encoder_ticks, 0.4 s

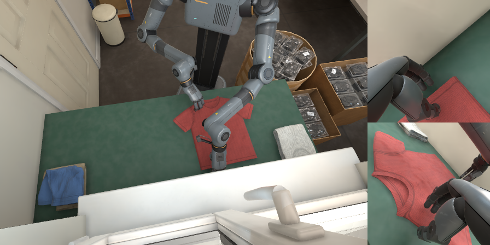R joints 17 31 -54 120 24 -58 12, 439 46 32, 6 9 -99, 56 82 11, 37, tips 17 20 123, 26 74 124, 6 74 125, -15 74 121. L joints 48 28 -45 60 21 -67 65, 740 230 34, -3 -1 -100, -89 -45 3, 37, tips 17 -20 123, 26 -74 125, 6 -74 124, -15 -74 121. Torso joints 644. Base. Camera 940 134 974, -36 -11 -93, -33 94 1
2242,2402,1429,3410,2316,1386,2186,37,17,20,123,26,74,124,6,74,125,-15,74,121,2593,2366,1534,2731,2287,1288,2792,37,17,-20,123,26,-74,125,6,-74,124,-15,-74,121,644,0,0,2048

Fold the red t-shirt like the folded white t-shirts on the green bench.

2234,2396,1420,3385,2307,1411,2180,37,17,20,123,26,74,124,6,74,124,-15,74,121,2590,2353,1526,2700,2280,1314,2797,37,17,-20,123,26,-73,125,6,-74,124,-15,-74,121,644,0,0,2048
